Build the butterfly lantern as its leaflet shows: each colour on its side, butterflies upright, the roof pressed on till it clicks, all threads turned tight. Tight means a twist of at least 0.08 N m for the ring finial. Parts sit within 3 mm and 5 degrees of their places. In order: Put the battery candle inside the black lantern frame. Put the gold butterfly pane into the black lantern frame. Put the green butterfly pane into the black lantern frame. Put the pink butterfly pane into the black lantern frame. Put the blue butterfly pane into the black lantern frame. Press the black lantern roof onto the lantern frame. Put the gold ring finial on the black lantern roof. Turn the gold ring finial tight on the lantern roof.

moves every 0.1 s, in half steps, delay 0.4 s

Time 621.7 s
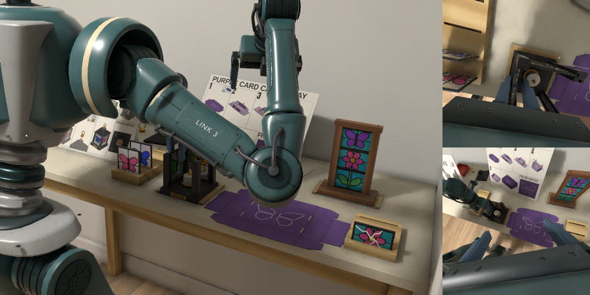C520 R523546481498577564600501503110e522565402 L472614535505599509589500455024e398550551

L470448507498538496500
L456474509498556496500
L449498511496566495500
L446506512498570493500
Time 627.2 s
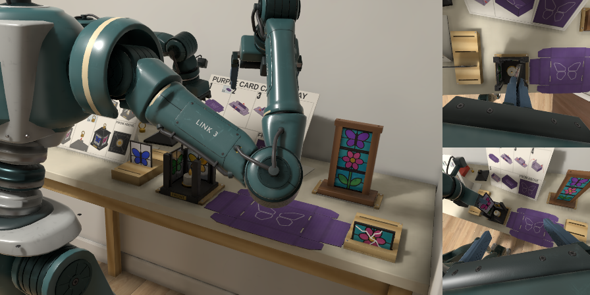C520 R523546481498577564600500503110e522565402 L487584526515596523580501440003e408530547

hold
hold
hold
L500500500500498500500
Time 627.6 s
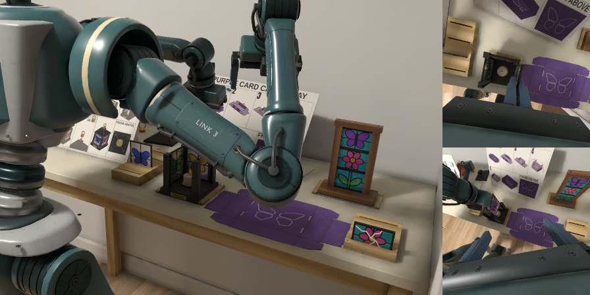C520 R523546481498577564600501503110e522565402 L493587524513595527589501455003e417531538

hold
L500500500500500500500
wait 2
L499502502
L499504504
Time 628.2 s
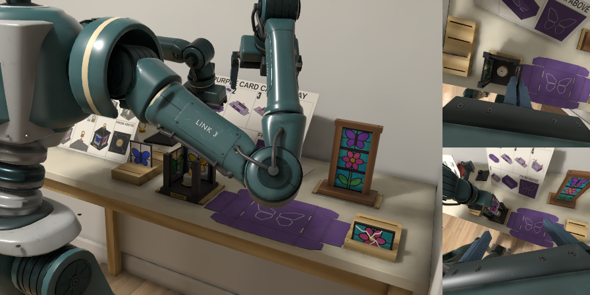C520 R523546481498577564600501503110e522565402 L493587524513595527589500455003e417531538

L501508506500502500500
L500510503
L500510500
L501508498
L501508498
L500510500
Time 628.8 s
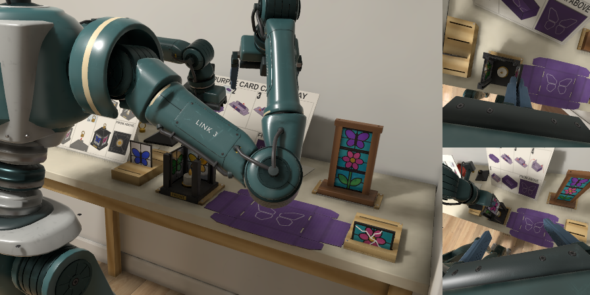C520 R523546481498577564600501503110e522565402 L493588525513595527589500455003e417532538

L499512502
L500510500
L500506500
hold
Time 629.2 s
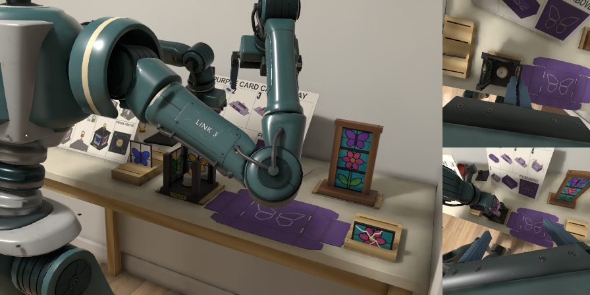C520 R523546481498577564600501503110e522565402 L493590525513595527589500454003e417533538

hold
hold
L500524500
L500550500
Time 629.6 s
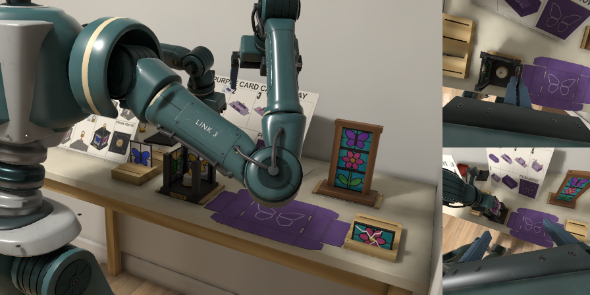C520 R523546481498577564600501503110e522565402 L493592525513595527589500454003e417534538

L502568501
L502572501
L500564500501500498500
L500552500
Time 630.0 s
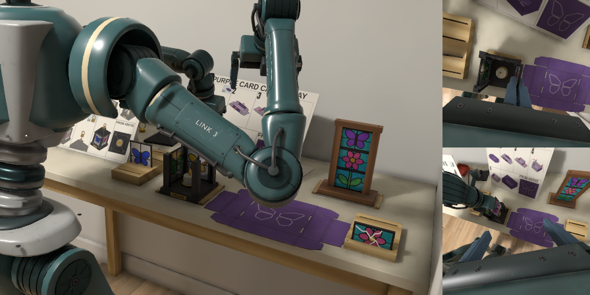C520 R523546481498577564600501503110e522565402 L493595525513595527589501454003e417535538

L502536501
L502524501
hold
hold
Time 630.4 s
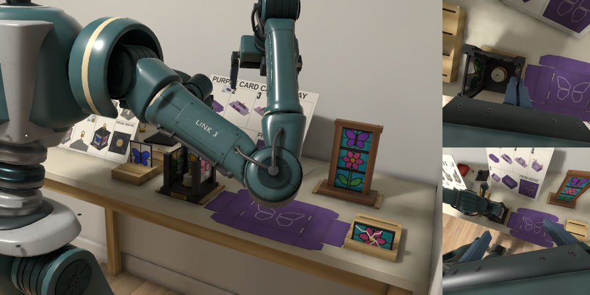C520 R523546481498577564600501503110e522565402 L493610525513595527589500454003e417543537

L502500501
hold
hold
L502500501501500498521
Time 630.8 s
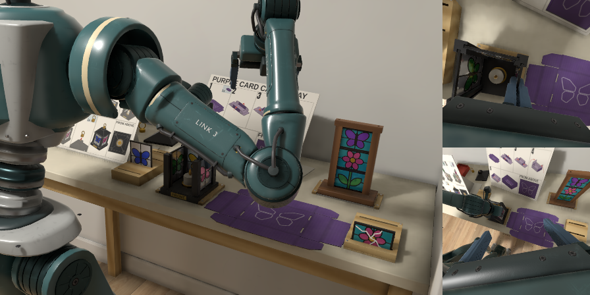C520 R523546481498577564600501503110e522565402 L493614525513596526589500455003e417546536

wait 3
L498500499
hold
L500486500
L500462500
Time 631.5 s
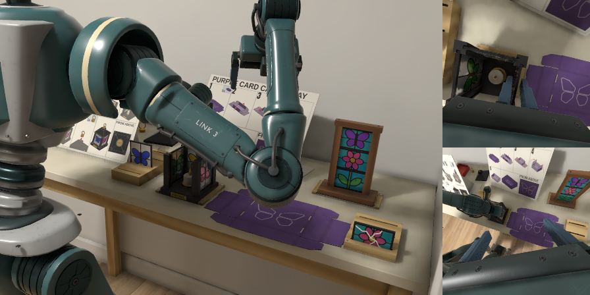C520 R523546481498577564600501503110e522565402 L493614525514595527589500455021e417546536

L491444506499508502500
L475440516498524503500
L455454529496542505500
L436482542495558506500
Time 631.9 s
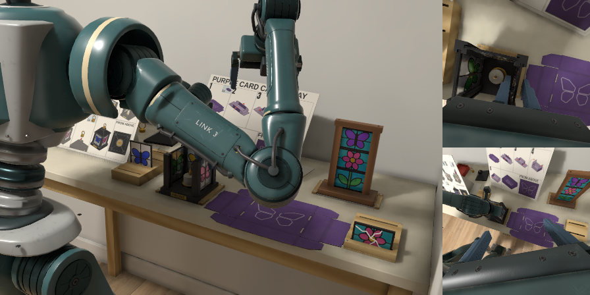C520 R523546481497577564600501503110e522565402 L493613525514595527589500454024e417545536

L425502546494566505500
L421508548495570504500
L421508548496570502500
L422508546496570502500
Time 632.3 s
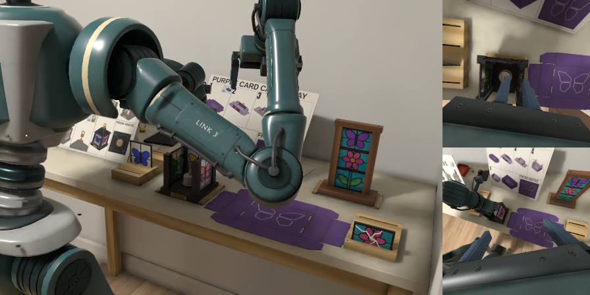C520 R523546481497577564600501503110e522565402 L488602528517596523580501440024e410538544

L422508546497572500500
L421508548498572496500
L422506546499570494500
L424506543500566493500
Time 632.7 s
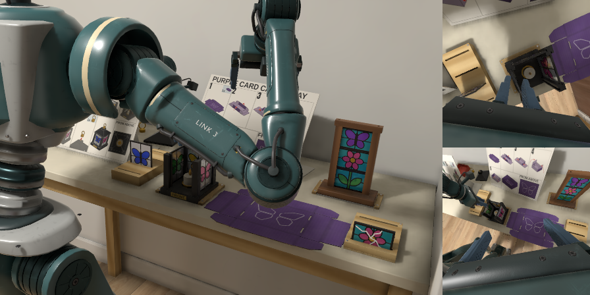C520 R523546481497577564600501503110e522565402 L471602539523597510540500408024e389538558

L437506537499558494500
L454504528498542496500
L472502517500526497500
hold
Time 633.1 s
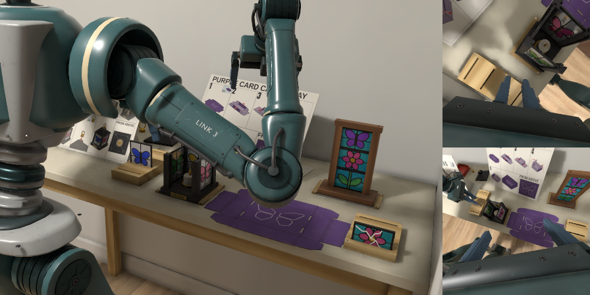C520 R523546481497577564600501503110e522565402 L454603549527596495488499401024e366539564

L497500500
L500500500
hold
hold
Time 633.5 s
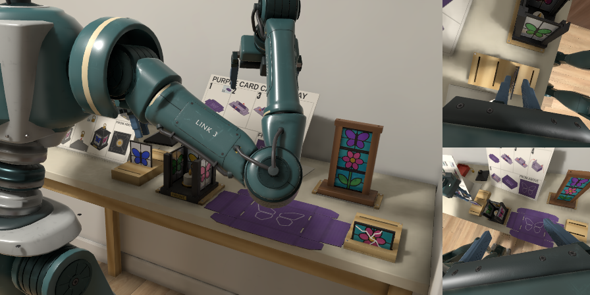C520 R523546481497577564600501503110e522565402 L444604555528595486456500410024e354541564

hold
L500518500
L499536502502500501500
L499546502
L500546500
L500542500
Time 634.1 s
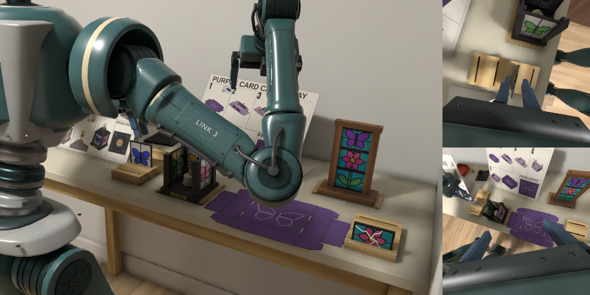C520 R523546481498577564600501503110e522565402 L443605555528595486456500410024e354541564

L500534500
L500518500
L500506500
hold
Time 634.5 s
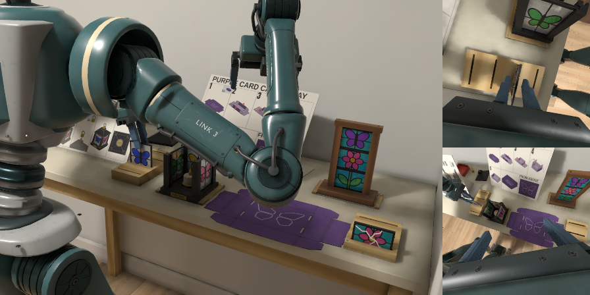C520 R523546481498577564600501503110e522565402 L443614555528595486456500410024e355545564

hold
L500500500500500500476
hold
hold
hold
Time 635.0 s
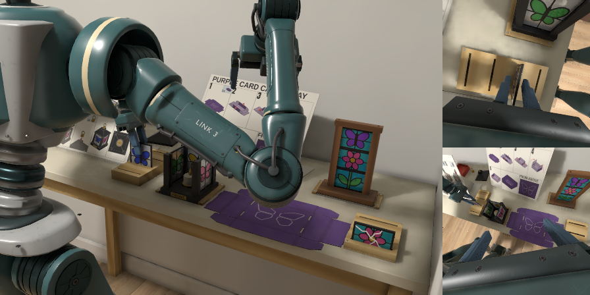C520 R523546481498577564600501503110e522565402 L443618555528595487456500410024e355547563

hold
hold
hold
hold
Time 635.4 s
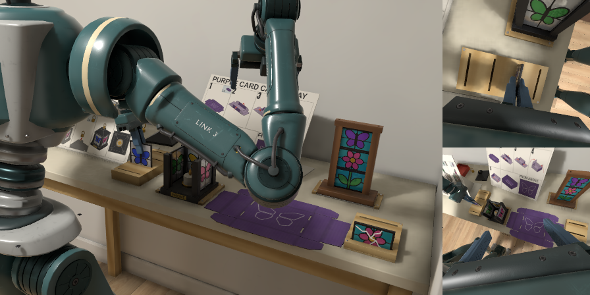C520 R523546481498577564600501503110e522565402 L443618555528595486455500410003e355547563

L500474500e498482503
L500446500e494466505
L500420500
L504406498
L512402487
L525406474
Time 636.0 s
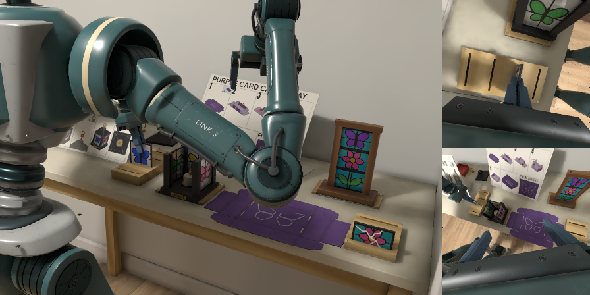C520 R523546481497577564600501503110e522565402 L443616555528595486456500410003e355546563

L545428451
L560454435
L569474426500502500500
L573486425e587484488
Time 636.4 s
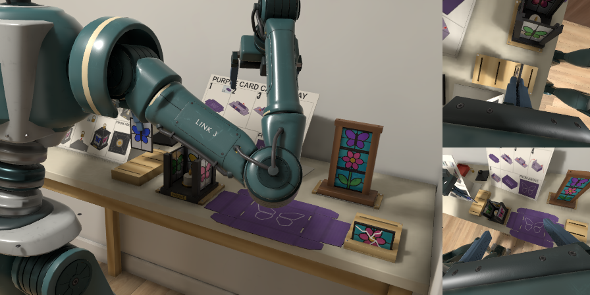C520 R523546481498577564600501503110e522565402 L444597554528595487456501410003e354537564

L573492425e585488484
L571496423e584494479
L570498425e583496473
L564502433e576494470
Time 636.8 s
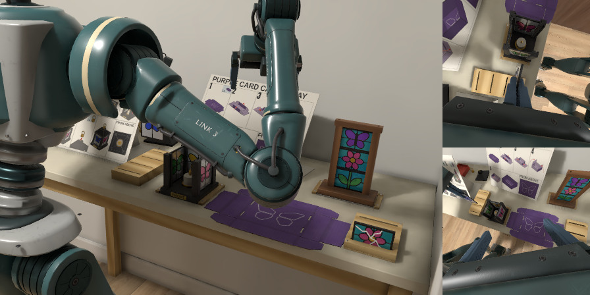C520 R523546481498577564600501503110e522565402 L456585541527595487455500411003e367531564

L545508454e553504477
L525516474e531510486
L508512489
hold
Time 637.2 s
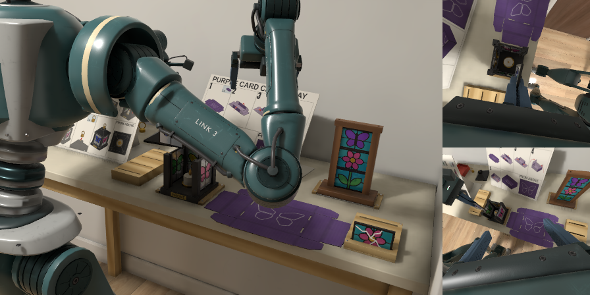C520 R523546481498577564600501503110e522565402 L471584525527595486455500411003e387529559

hold
hold
hold
hold
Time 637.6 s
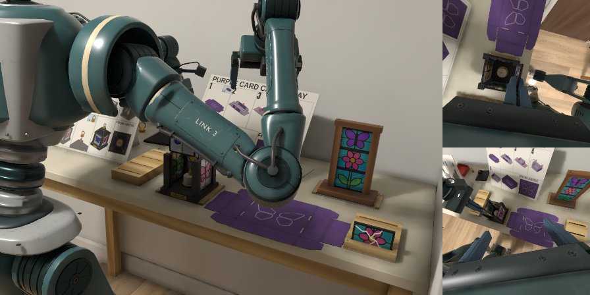C520 R523546481498577564600500503110e522565402 L478587518527595486455500411003e395530556

hold
L500502500
L500506500498500499500
L500510500
L499510502
L500510500
L500510500
L500510500
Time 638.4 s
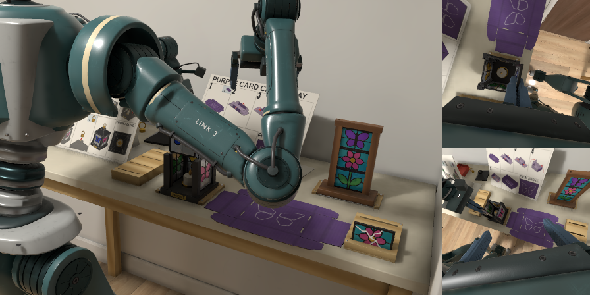C520 R523546481498577564600501503110e522565402 L478587518528595486455500411003e394531556

L500510500
L501512498
L500510500
L500508500
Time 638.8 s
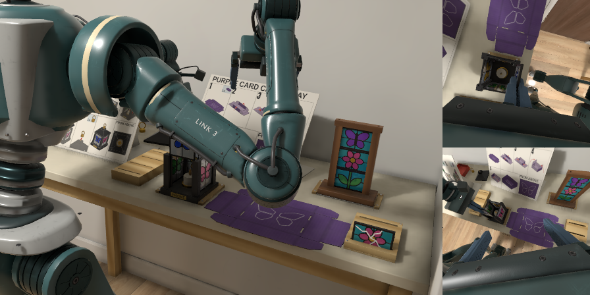C520 R523546481498577564600501503110e522565402 L478589518528595486455500411003e394532556

hold
hold
hold
L502522501
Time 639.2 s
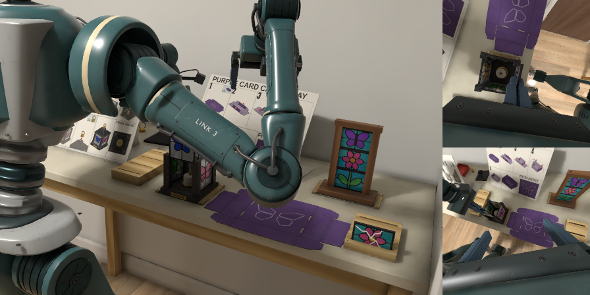C520 R523546481498577564600501503110e522565402 L477592518528595486455500411003e394533556

L502548501
L500568500
L500574500
L500566500
